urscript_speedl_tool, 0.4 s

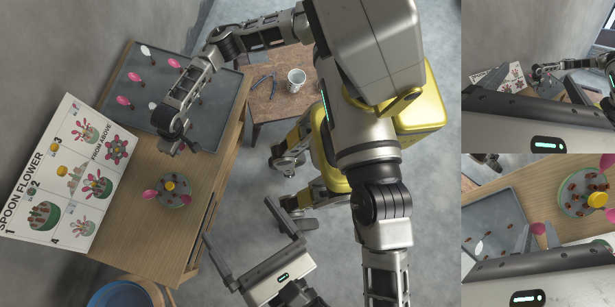R -154 960 321, 2 100 -2, -41 -1 -91, 27. L 17 535 52, -53 17 83, 84 19 50, 110. Base. Camera 1113, 0 96 30, 100 0 0

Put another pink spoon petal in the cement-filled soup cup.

speedl(in_tool([0.113, 0.132, -0.015, 0.04, 0.04, -1.56]), a=5) # right
rq_move(215) # right
speedl(in_tool([0.000, 0.000, 0.000, 0.00, 0.00, 0.00]), a=5) # left
rq_move(0) # left
set_base([0.000, 0.000, 0.000])
